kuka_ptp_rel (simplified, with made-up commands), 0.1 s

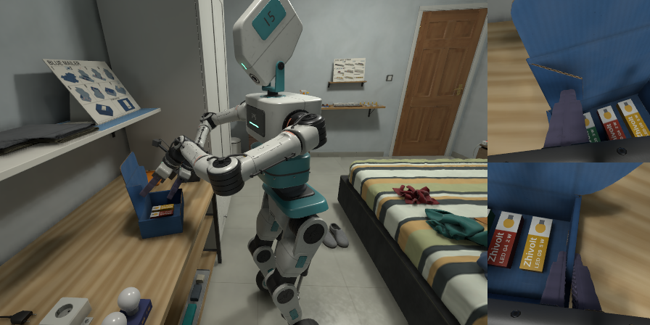R joints 68 50 -96 116 31 -70 86, 513 -209 51, 57 -4 -82, -9 -100 -1, 9. L joints 77 18 -85 97 37 -72 68, 597 -25 181, 67 -20 -71, -28 -96 0, 0. Torso joints 381. Base. Camera 461 860 616, -27 -89 -37, -95 31 -3

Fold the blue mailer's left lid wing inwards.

R: GRIP(0.0)
L: PTP_REL {A1 0.10, A2 -1.48, A3 0.35, A4 -3.62, A5 0.56, A6 1.47, A7 -1.70}
